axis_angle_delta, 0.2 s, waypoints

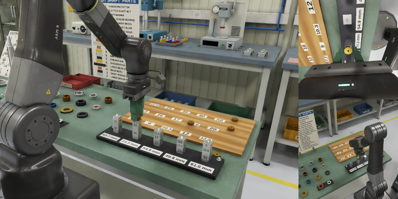R 418 -86 94, 0 0 -100, -100 -5 0, 32. Base. Camera -263 -513 468, 81 45 -37, 50 -87 2

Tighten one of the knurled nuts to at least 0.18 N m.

position: 0.0 0.1 0.0; rotation: 0.00 0.00 1.00 29.5
base: 0.0 0.0 0.0
